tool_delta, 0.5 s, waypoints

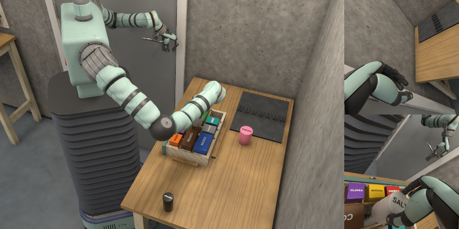R 120 978 1085, 0 100 0, -40 0 92, 29, tips 12 10 104, 12 67 105, 6 38 52. L 1 917 1506, 0 100 0, -97 0 -25, 13, tips 13 -26 105, 18 -52 106, 3 -52 105. Base. Camera 1136, 0 68 74, 100 -1 0

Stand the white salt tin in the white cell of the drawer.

R502501529500502499485t501515498i502485498m500500500 L500500500500500500501t500500500i500501500 B500500500
